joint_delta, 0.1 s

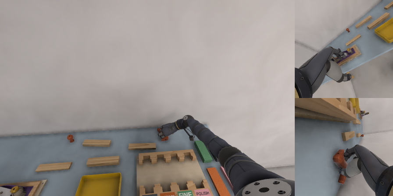R joints 29 42 -22 53 98 -63 -131, 593 -409 19, 56 0 -83, -1 100 0, 28, tips 15 24 124, 24 67 125, 6 68 125, -10 40 66, -21 39 60. L joints -6 49 33 115 69 -89 -16, 420 448 242, 0 0 -100, -94 34 0, 62, tips 15 -9 124, 24 -85 125, 6 -86 125, -10 -40 66, -21 -39 60. Torso joints 858. Base. Head -27 33. Camera 130 -40 710, 75 -38 -54, -45 -89 0

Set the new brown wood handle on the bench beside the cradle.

R500500500499500500500484t500509498i499495499m500496499r500500499l500500499 L500500500500500500500499t500500500i500500500m500500500r500500499l500500500 B500500500
